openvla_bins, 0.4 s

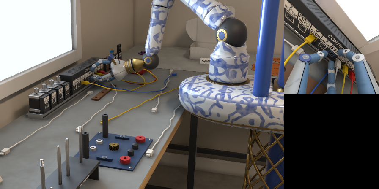R -200 -80 1775, -93 23 28, 14 -50 86, 31, tips 0 -21 147, 22 14 148, -20 11 147. Base. Camera 527, 2 -95 -31

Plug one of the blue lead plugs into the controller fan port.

145 122 120 159 132 100 49 128 128 128 122 124 126 129 128 129 128 128 128
